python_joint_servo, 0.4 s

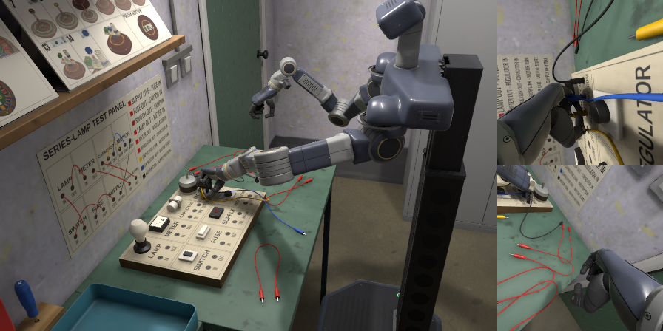R joints 44 56 -40 92 51 -94 -9, 551 -263 160, 0 0 -100, 91 42 0, 10, tips 17 29 106, 18 65 108, 6 43 74, -10 40 67, -21 39 60. L joints 30 84 -115 83 20 -51 37, 649 173 47, 48 55 -68, -76 65 -1, 0, tips 15 -37 106, 19 -58 109, 7 -45 63, -10 -43 56, -22 -42 51. Torso joints 575. Base. Camera 80 1294 874, 29 -82 -50, -95 -30 -5
right.servo_j([0.771, 0.969, -0.696, 1.597, 0.886, -1.638, -0.158])
right.gripper.move(0.010)
right.move_thumb(0.017, 0.029, 0.106)
right.move_index(0.018, 0.065, 0.108)
right.move_middle(0.006, 0.043, 0.074)
right.move_ring(-0.010, 0.040, 0.067)
right.move_little(-0.021, 0.039, 0.060)
left.servo_j([0.528, 1.474, -2.000, 1.457, 0.345, -0.891, 0.646])
left.gripper.move(0.000)
left.move_thumb(0.015, -0.037, 0.106)
left.move_index(0.019, -0.058, 0.109)
left.move_middle(0.007, -0.045, 0.063)
left.move_ring(-0.010, -0.043, 0.056)
left.move_little(-0.022, -0.042, 0.051)
torso.move(0.575)
base.move(0.000, 0.000, 0.000)

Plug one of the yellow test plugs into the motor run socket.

right.servo_j([0.766, 0.977, -0.695, 1.589, 0.887, -1.639, -0.156])
right.move_thumb(0.017, 0.028, 0.106)
right.move_index(0.017, 0.065, 0.108)
left.servo_j([0.530, 1.446, -1.993, 1.442, 0.340, -0.888, 0.626])
left.move_thumb(0.020, -0.057, 0.092)
left.move_index(0.023, -0.037, 0.093)
left.move_middle(0.007, -0.045, 0.062)
torso.move(0.573)
